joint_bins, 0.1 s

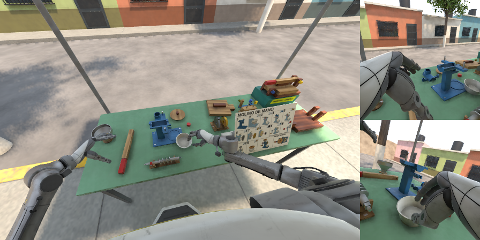R joints 5 49 -46 97 -29 10 86, 510 -172 81, 20 56 -80, 74 45 50, 28, tips 15 29 134, 26 72 135, 7 72 135, -11 43 71. L joints -13 37 1 131 66 -47 14, 480 264 212, 17 -67 -72, -93 13 -34, 104, tips 9 10 133, 25 -112 135, 7 -113 135, -11 -113 131. Torso joints 821. Base. Head -12 49. Camera 130 -16 757, 64 -13 -75, -20 -98 0

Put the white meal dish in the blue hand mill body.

121 115 139 119 118 138 121 67 128 128 128 128 128 128 128 128 128 128 128 128 128 128 128 128 128 128 128 255 128 128 128 128 128 128 128 128 128 128 128 128 128 128 128 128 128 128
